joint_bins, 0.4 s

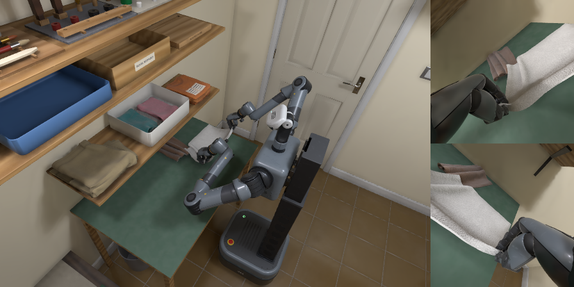R joints 7 131 -37 142 48 -23 78, 437 -348 103, -7 -1 -100, 100 -1 -7, 0, tips 16 33 123, 24 49 124, 6 49 125, -13 48 121. L joints 51 44 -65 136 32 -100 88, 442 15 104, -6 0 -100, -100 2 6, 0, tips 17 -40 123, 24 -57 125, 6 -57 125, -13 -49 121. Torso joints 557. Base. Camera -58 998 1365, 29 -64 -71, -88 -47 7

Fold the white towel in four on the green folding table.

131 128 124 130 124 127 132 0 128 128 128 128 128 128 128 128 128 128 128 128 128 129 128 129 128 128 128 0 128 128 128 128 128 128 128 128 128 128 128 128 128 128 128 128
